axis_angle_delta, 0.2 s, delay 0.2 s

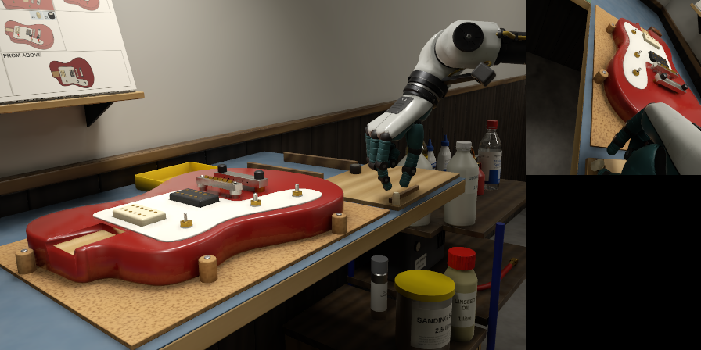R 407 -372 48, 0 0 -100, 76 64 0, 8, tips 15 30 124, 15 63 125, 6 44 74, -10 40 66, -22 39 60. Base. Camera 377 440 258, 29 -93 -24, -96 -29 -4

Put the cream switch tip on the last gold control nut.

position: 0.0 0.0 -0.6; rotation: 0.04 0.04 -1.00 0.1; gripper: 0.9; thumb: 0.0 -0.1 0.0; index: 0.0 0.1 0.0; middle: 0.0 0.0 0.0; ring: 0.0 0.0 0.0; little: 0.0 0.0 0.0
base: 0.0 0.0 0.0
